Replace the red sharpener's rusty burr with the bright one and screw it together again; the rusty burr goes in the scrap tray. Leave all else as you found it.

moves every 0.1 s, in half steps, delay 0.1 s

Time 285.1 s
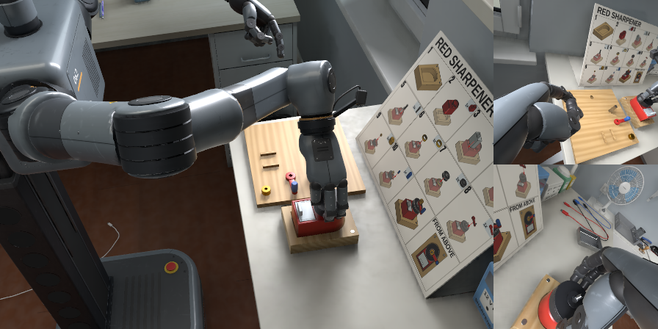C546 R527680398500600501507501400053t517508624i526579625m506578625r487541565e465603363 L492656493482558421406466497000t535423594i530390621m506460565r487463560e404627580

R500500500500460500500t501517499i499491499m500490498r500500497e482488479
R501500502500422500500r500500497
R498500501500400500500r500500497
R499500503502392499500
R499500503502390499500r500501497e427506428
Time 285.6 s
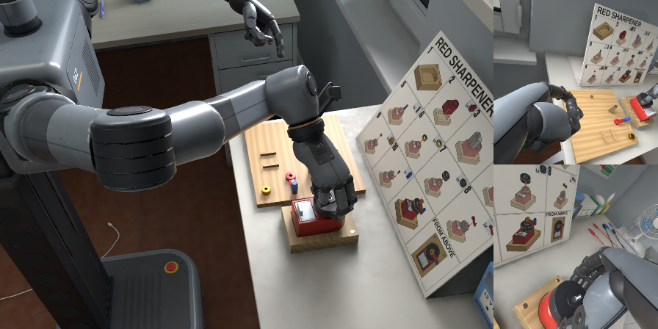C546 R527680398500600500562500422053t517509624i526578625m506577625r487541560e454603350 L492656493482558421406466497000t535423594i530390621m506460565r487463560e404627580

R497500503501390497500
R497500503501388497500
R496500501500392500500r500501498
R496500499502406499500e458498477
R496502499502420499500
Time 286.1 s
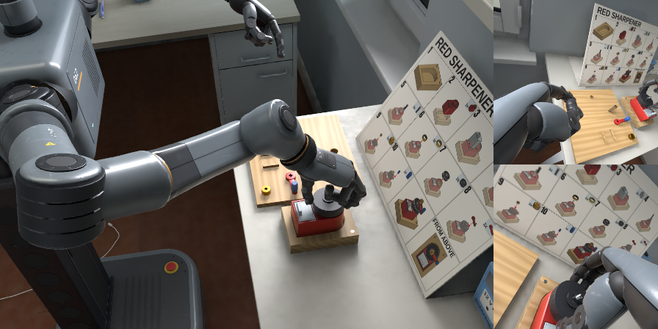C546 R527680399500600499599500512053t517509624i526579625m506578625r487542557e438604338 L493656493482558421406466497000t535423594i530390621m506460565r487463560e404627580

R496502499502428499500
R497500499502434499500
R499500498500436500500
R499502498500438500500e520508508
R498502501500434500500e525524506
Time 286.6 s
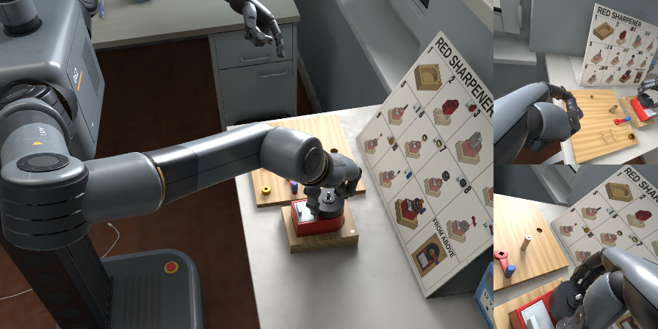C546 R527680399501600500571500570053t517509624i526578625m506578625r486542556e439604339 L492656493482558421406466497000t535423594i530390621m506460565r487463560e404627580

R498500501500424500500e535534509
R498500501502416499500
R498500501502406499500
R500500500500394500500
R500500500500390500500
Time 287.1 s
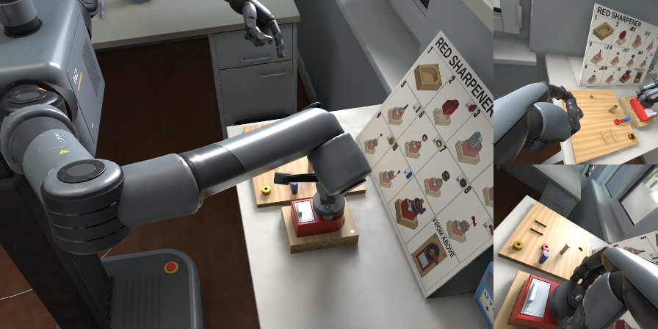C546 R527680399501600500511500599053t516509624i526578625m506578625r486542556e448611343 L492656493482558421406466497000t535423594i530390621m506460565r487463560e404627580

R499500498500390500500e574524569
R501500497497390499500
R502502499497388499500e561514580
R502502499497392499500
R501500497497400499500e534502560
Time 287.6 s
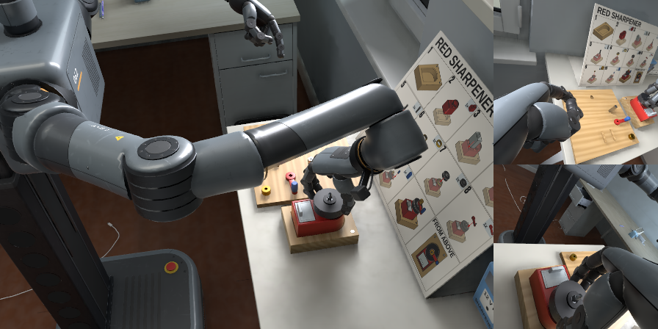C546 R526680399501600502414500552053t517509624i526578625m506577625r486542556e469618364 L492656493482558421406466497000t535423594i530390621m506460565r487463560e404627580

R501500497497434499500
hold
hold
R501500497498500501500
hold
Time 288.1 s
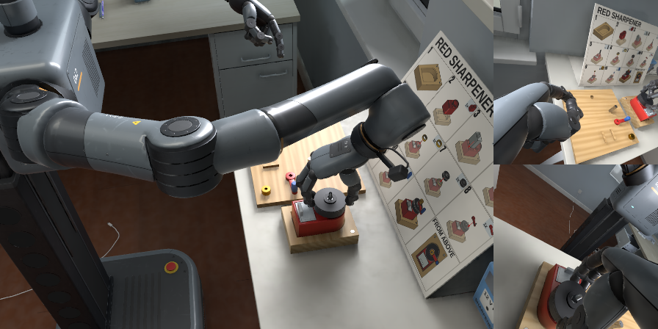C546 R526680399501600502401501515052t517509624i526578625m506577625r486542556e472618368 L492656493482558421406466497000t535423594i530390621m506460565r487463560e404627580

hold
Rt500514499i499492499m500492498
R502502499499498498500t500506500i500497500m500497500
Rt500499500i500501500m500501500
R502500499500506500500t500499500i500501500m500501500
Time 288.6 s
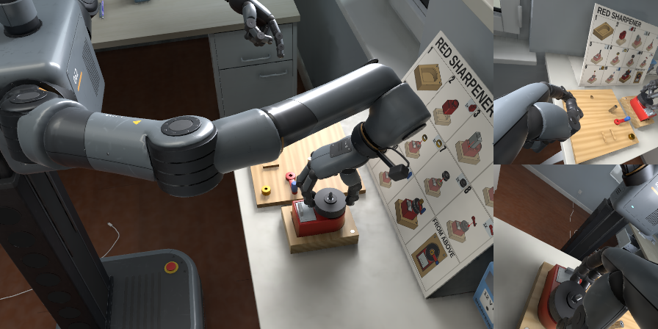C546 R526680399501600501401501514054t517509624i526579625m506578625r486542556e472618368 L492656493482558421406466497000t535423594i530390621m506460565r487463560e404627580

R502496499501540502500t500498500i500501500m500501500
R499494498500578500500t500498500i500502500m500501500e477488459
R499492498500598500500t500496500i500505500m500504500r500500501
R497490499501606502500i501508500m500509499r500499505
R498492501503608501500t500499500i501505500r500499505e442478427
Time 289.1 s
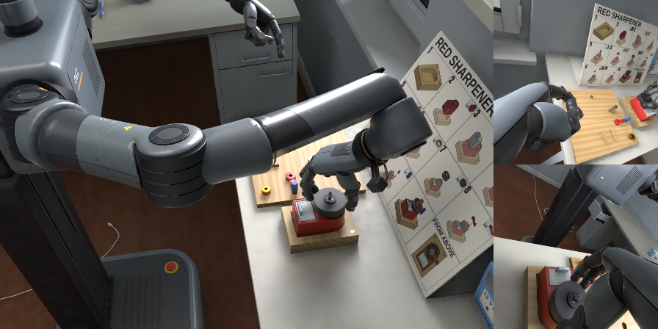C546 R527679399501600500425501567062t517505624i527584625m506583625r486542557e465615357 L492656493482558421406466497000t535423594i530390621m506460565r487463560e404627580

R499496503502608499500t500501500m500504500r500499505e432470429
R501498502502608499500m500499500r500499505
R498498501502608499500m500499500r500499505
R498498501502602499500t500501500
R500498500502594499500e437470467
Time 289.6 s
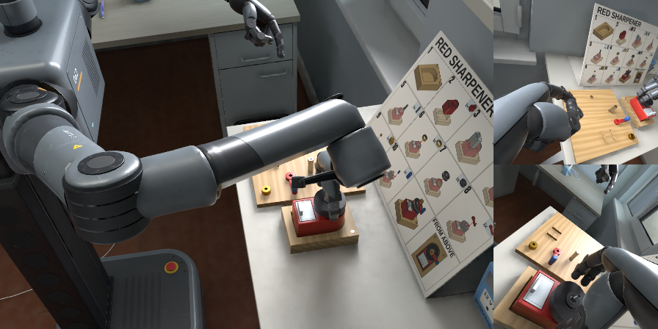C546 R527678399500600499517501599066t517505624i527588625m506588625r487540566e446609341 L492656493482558421406466497000t535423594i530390621m506460565r487463560e404627580

R501498502502584499500
R499498503504574499500
R499500503501568497500
R499500503501566497500
R498500505502568499500
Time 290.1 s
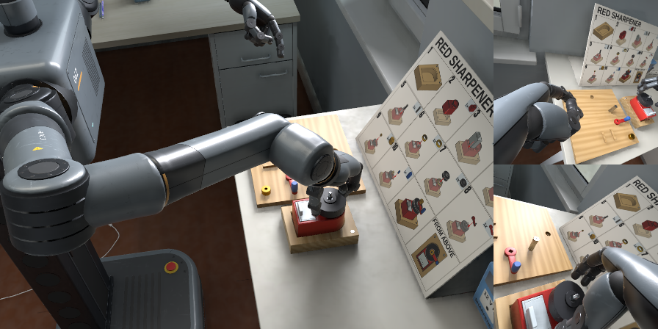C546 R527678398500600500578500562066t517505624i527588625m506588625r487540566e436605337 L492656493482558421406466497000t535423594i530390621m506460565r487463560e404627580

R498500505502568499500e497500499
R501500502500574500500
R501500502500590500500e530494517
R500502500500602500500
R502500499500606500500
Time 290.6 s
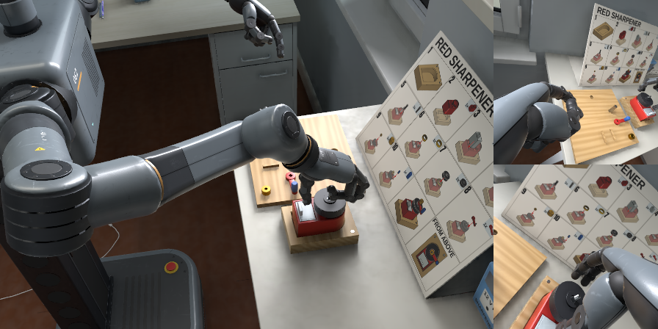C546 R527678399500600501600500492066t517505624i527588625m506588625r487540567e441604340 L492656493482558421406466497000t535423594i530390621m506460565r487463560e404627580

R502502499498608501500e574488556
R502504499498608501500
R500508500498606501500
R498510501499602503500e564500572
R498510501499582503500e550502561
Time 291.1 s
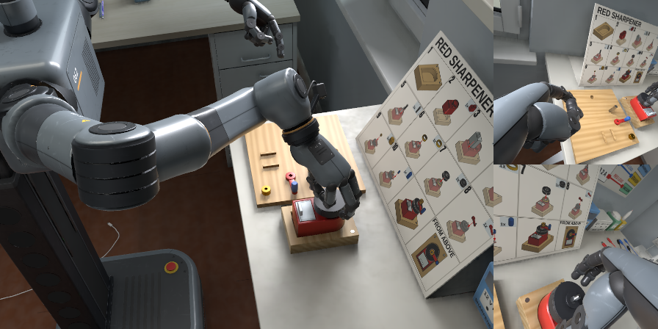C546 R527679398501600501548501412066t517505624i527588625m506588625r487540567e460603356 L492656493482558421406466497000t535423594i530390621m506460565r487463560e404627580

R498504501499544503500e527504535
R498502501499514503500
R497500499
hold
hold
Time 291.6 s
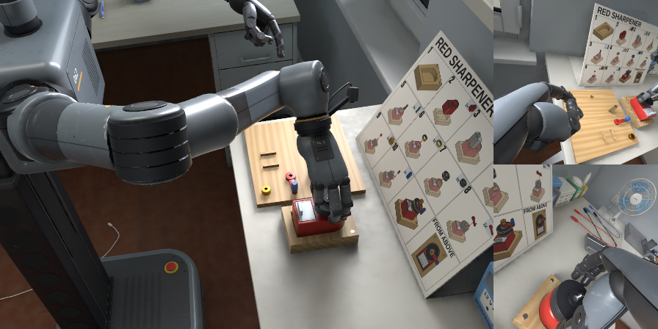C546 R527680399501600501520501402066t517505624i527588625m506588625r487540567e463604360 L492656493482558421406466497000t535423594i530390621m506460565r487463560e404627580

Rt500501500i500499500m500498500
Rt500504500i500495500m500495500
Rm500495500
Rt500504500i500495500m500495500
Rt500504500i500495500m500495500
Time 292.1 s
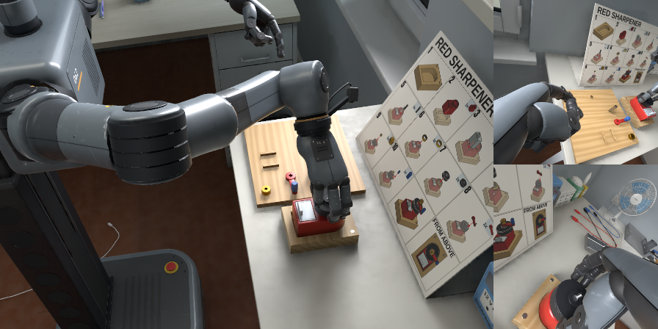C546 R527680399500600501521501402058t517509624i527583625m506583625r487540566e463604360 L492656493482558421406466497000t535423594i530390621m506460565r487463560e404627580

Rt500504500i500495500m500495500
Rt500501500i500499500m500499500
Rt500507500i500497500m500497499r500500499
Rt501514499i500495500m500495499r500500497
Rt501517498i499493499m500493498
R500500500500498500500r500500497
R500500500500466500500t501516498i499491499m500491498r500500497
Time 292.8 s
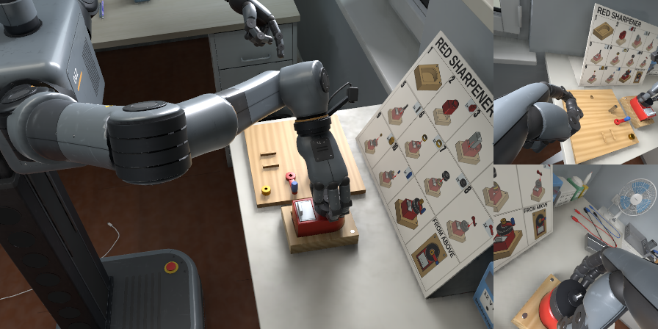C546 R527680399500600501521501402053t517511624i527581625m506581624r487540564e463604360 L492656493482558421406466497000t535423594i530390621m506460565r487463560e404627580

R500500500500426500500r500500497
R500500500502402499500r500500497e443496436
R500500500502392499500
R499498503501388497500r500501497
R499498503501388497500
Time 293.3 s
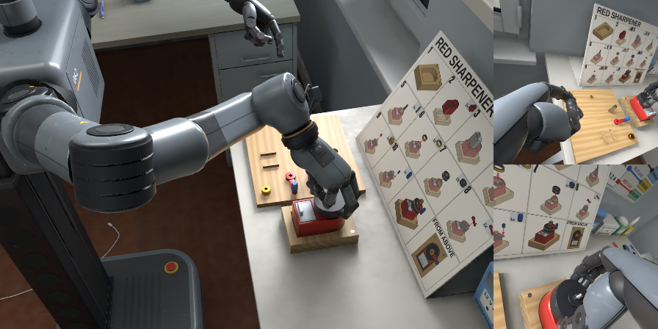C546 R527680398500600500583500445053t516511623i527581625m506580624r487540559e448604344 L492656493482558421406466497000t535423594i530390621m506460565r487463560e404627580

R499498503502392499500e432504454
R498498501502400499500r500501499
R498498501501410497500
R500498500501424497500
R500498500502434499500
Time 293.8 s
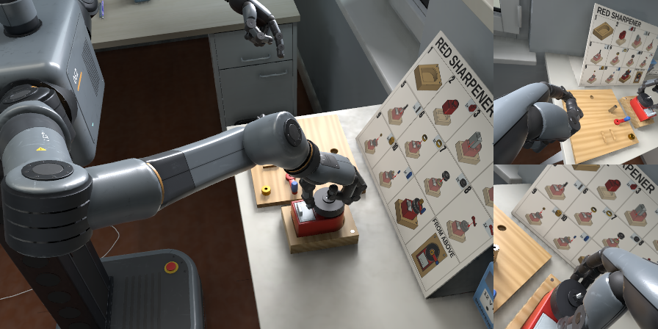C546 R527680399501600500594500535053t516511623i527581625m506580624r487542557e436605337 L492656493482558421406466497000t535423594i530390621m506460565r487463560e404627580

R502498499500436500500
R502498499500436500500
R500498500500436500500
R500500500500436500500
R500500500500428500500
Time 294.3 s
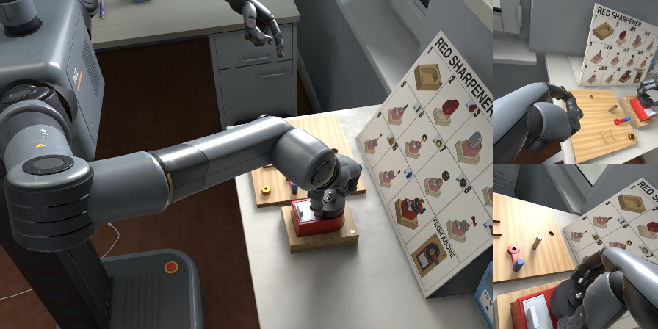C546 R527680399501600500558499582053t517511623i527580625m506580624r487542557e441605340 L492656493482558421406466497000t535423594i530390621m506460565r487463560e404627580

R500500500500412500500
R499500498500400500500e566522542
R499500498500392500500
R499500498498388501500
R499500498498386501500e573528573
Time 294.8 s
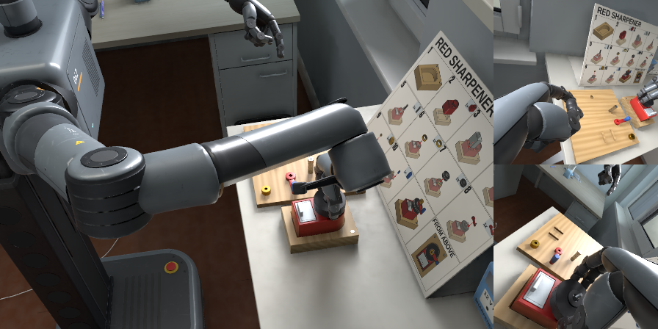C546 R527680399502600501473499596053t517511623i527581625m506580624r487542557e458612351 L492656493482558421406466497000t535423594i530390621m506460565r487463560e404627580

R499500498498386501500
R499500498496388499500e555518576
R499500496496392499500
R499500496496404499500e529506551
R501496496496426501500
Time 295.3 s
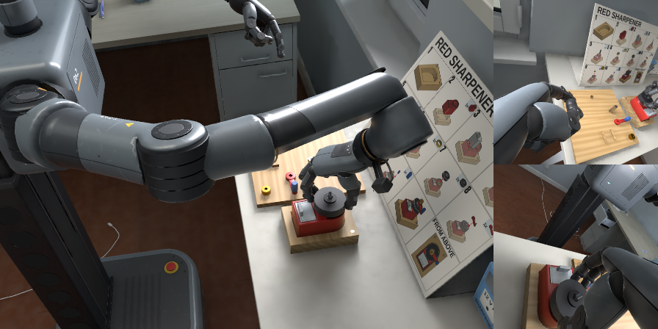C546 R527680399502600503404501527053t517511623i527580625m506580624r487542557e471616368 L492656493482558421406466497000t535423594i530390621m506460565r487463560e404627580

R499484496496460501500
R499480498
R499486498
hold
Rt502517499m500492499r500501499
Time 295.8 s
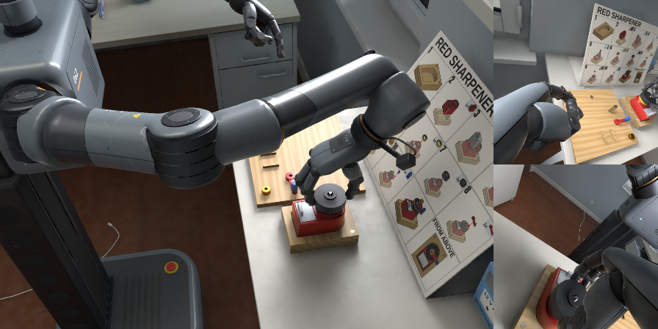C546 R527677398501600502400501502053t517511623i527580625m506580624r487542557e472616370 L492656493482558421406466497000t535423594i530390621m506460565r487463560e404627580

hold
R500490500
R500464500
R503450509500514500500
R509460531500546500500e502482512
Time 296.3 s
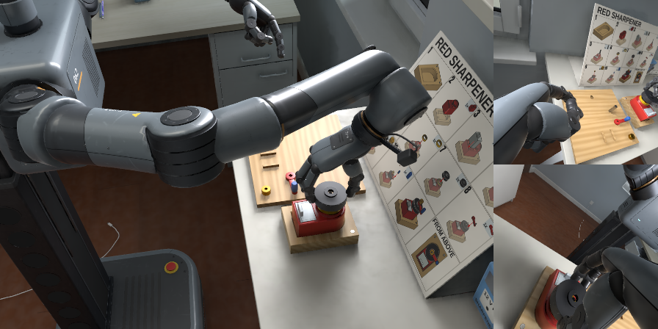C546 R527672399501600501400501503053t517511624i527581625m506580625r486543556e472614370 L493656493482558421406466497000t535423594i530390621m506460565r487463560e404627580

R517478551500576500500e502488510
R523494564500598500500e497494497
R525502570500608500500e489492481
R526502571502612499500e481484466
R524506572502610499500e475480460
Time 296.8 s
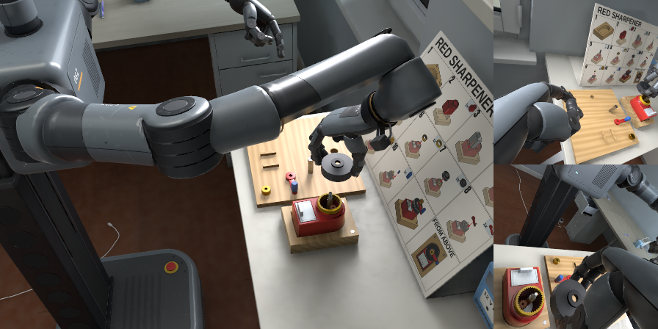C546 R533668414501600500433501574053t517511624i527581625m506580625r486543556e470610368 L493656493482558421406465497000t535423594i530390621m506460565r487463560e404627580

R521518571502608499500e473478461
R519540559504592499500e478484470
R514572538504558499500e493504486
R506592517504528499500e505524496
R501590504e509530501
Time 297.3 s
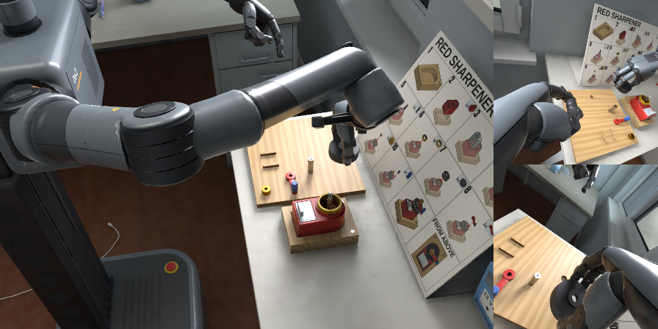C546 R538679429500600500504500600053t517511624i527581625m506580625r486543556e467609364 L492656493482558421406466497000t535423594i530390621m506460565r487463560e404627580

R500574500
R499550498499500498500
R498528501
hold
hold
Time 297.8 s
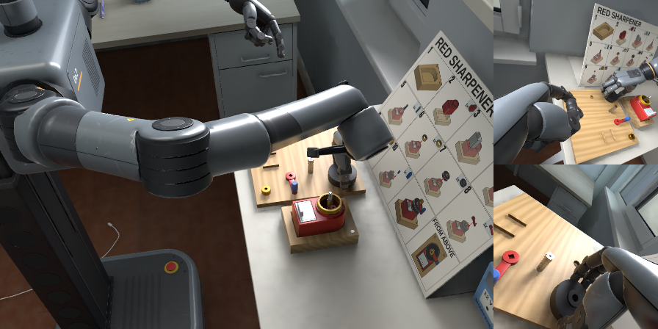C546 R538694429501600500506500600053t517511624i527581625m506580625r486543556e469614364 L492656493482558421406466497000t535423594i530390621m506460565r487463560e404627580

hold
Rt501514499i499493500m500493499
Rt500506500i500497500m500497500
R500500500500498500500t500499500i500501500m500501500
R499494498t500499500
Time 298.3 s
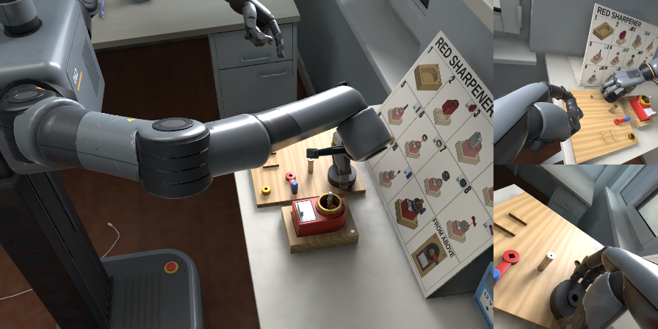C546 R538694429501600500506500600055t517510624i527581625m506581625r486543556e469614364 L492656493482558421406466497000t535423594i530390621m506460565r487463560e404627580

R499466496t500499500i500502500m500502500
R497434491500502500500t500498500i500502500m500502500
R490406472t500496500i500505500m500505500r500500501e471456472
R480394450500506500500t500495500i501506500m500507500r500499505e455450457
R473404425500530500500e430448436
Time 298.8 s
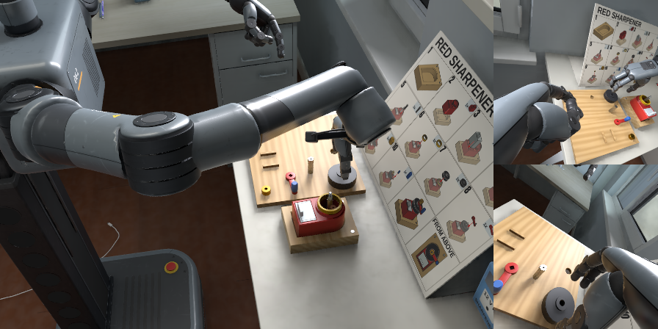C546 R536675423501600501508499600065t517506624i527587625m506586625r486543558e462606358 L493656493482558421406466497000t535423594i530390621m506460565r487463560e404627580

R469428407501556502500r500499505e406454421
R466460402501576502500r500499505
R467490408501586502500r500499504
R476520441501564502500r500499504
R489540474500532500500
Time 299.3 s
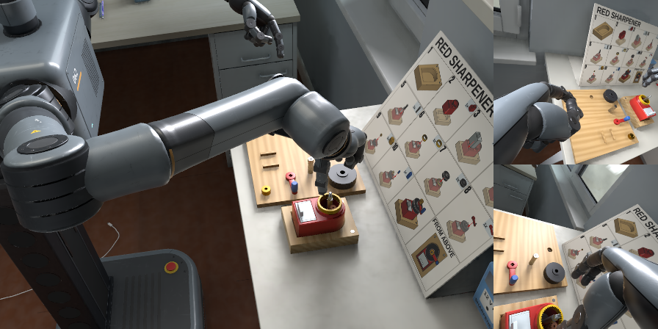C546 R527667400501600501565499576069t517504624i527589625m506589625r487541565e437600340 L492656492482558421406466497000t535423594i530390621m506460565r487463560e404627580

R499534492500512500500
hold
Rt500501500
hold
hold
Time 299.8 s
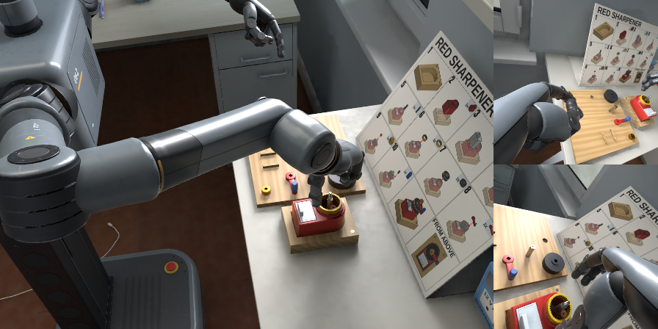C546 R527671399501600501569499573069t517504624i527589625m506589625r487540567e437601339 L492656493482558421406466497000t535423594i530390621m506460565r487463560e404627580

R500500500
R500508500t500503500i500496500m500495500
R500524500t500508500
R500534500t500503500i500496500m500495500
R500534500t500503500i500496500m500496500
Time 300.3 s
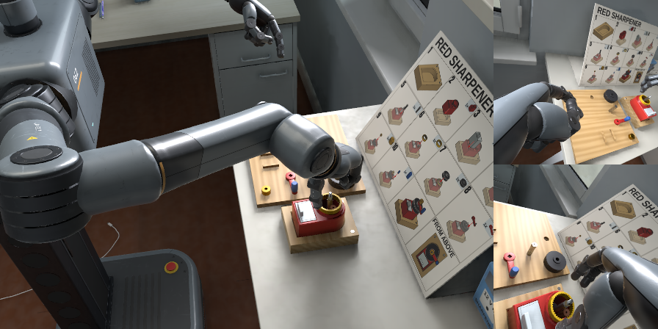C546 R527676399501600501569499573059t517509624i527585625m506584625r487540567e438601339 L492656493482558421406466497000t535423594i530390621m506460565r487463560e404627580

R500528500t500503500i500496500
R500524500
R498516501t500500499i500499500m500498500
R497508499t500505499i500497499m500496499r500500499
Rt500500499i500499500m500499500r500499500
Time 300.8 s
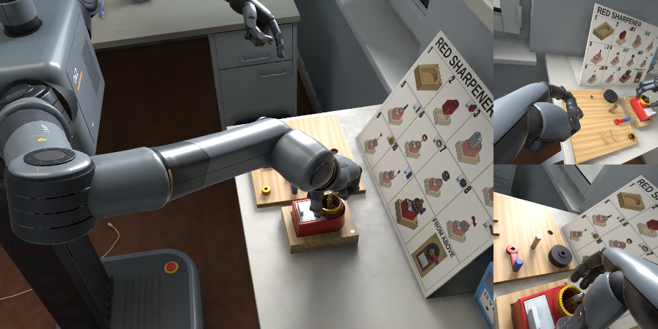C546 R527681399501600501569499573052t517512623i527581625m506580625r487541567e439602339 L492656493482558421406466497000t535423594i530390621m506460565r487463560e404627580

R500500500t500500501m500501500
Rt500499500i500501500e501492504
hold
Rr500501500
hold
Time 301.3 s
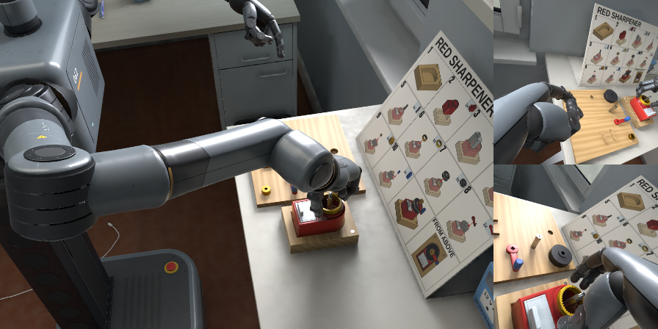C546 R527681399501600501569499573052t517513623i527581624m506581625r487540567e439602340 L492656493482558421406466497000t535423594i530390621m506460565r487463560e404627580

Rt500505500i500495500m500495500
hold
Rt500505500i500495500m500495500
Rt500504500i500495500m500495500
Rt500499500m500495500
Rt500499500i500501500m500499500
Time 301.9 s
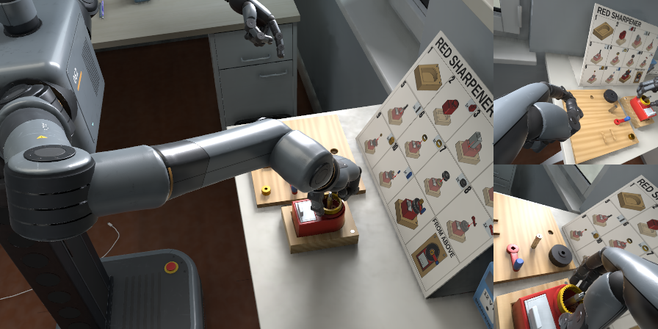C546 R527681399501600501569499573041t517517623i526574625m506575625r487541567e439602340 L492656493482558421406466497000t535423594i530390621m506460565r487463560e404627580

Rt500505500i500499500m500498499r500500499
Rt501511499i500497500m500497499r500500497
Rt501513498i500495499m500495498
Rr500500497
R500496500t501512498i500494499m500493498r500500497
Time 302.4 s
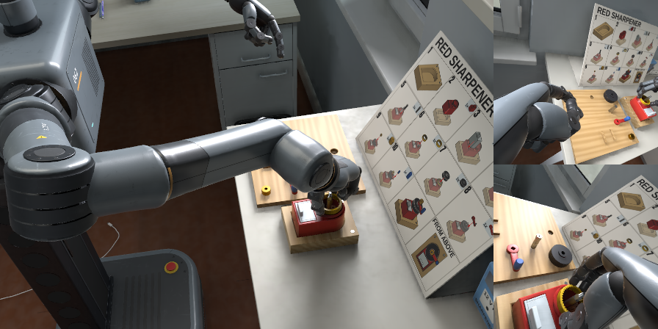C546 R527681399501600501569499573039t517518623i526574625m506575625r487541564e439602340 L492656493482558421406466497000t535423594i530390621m506460565r487463560e404627580

R503486501r500500497
R503474501r500500497
R500460500
R498454507500504500500r500501497
R497452522500508500500
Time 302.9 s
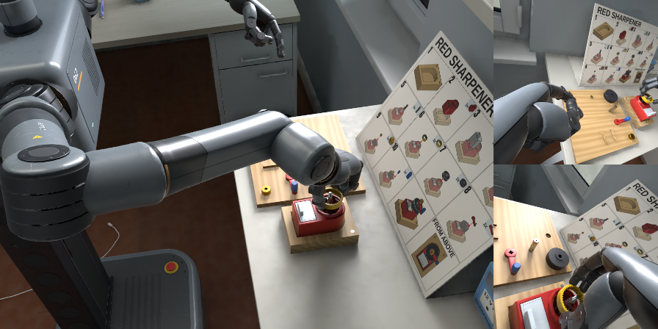C546 R527675399501600501569499572039t517519623i526574625m506574624r487541560e437601339 L492656493482558421406466497000t535423594i530390621m506460565r487463560e404627580

R495460551498516501500
R491482586498528501500r500501498
R488500613500534500500e543476537
R485504622500538500500e557476552
R485504622500540500500e565480562
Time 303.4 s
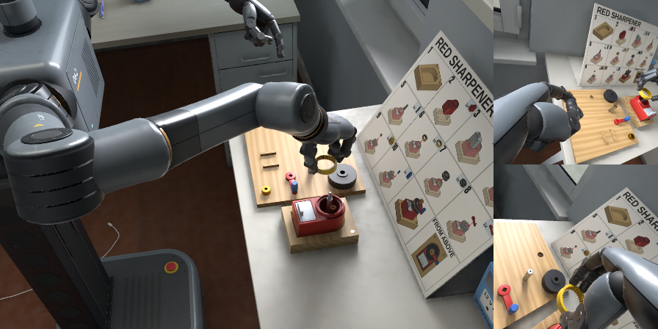C546 R526669416500600500582500558039t517519623i526574625m506574624r486542556e442597344 L492656493482558421406466497000t535423594i530390621m506460565r487463560e404627580

R485504622502540499500e570482575
R487514615502538499500e569488584
R489530604502534499500e566500589
R490554578502526499500e557516575
R494576543502514499500e546532549
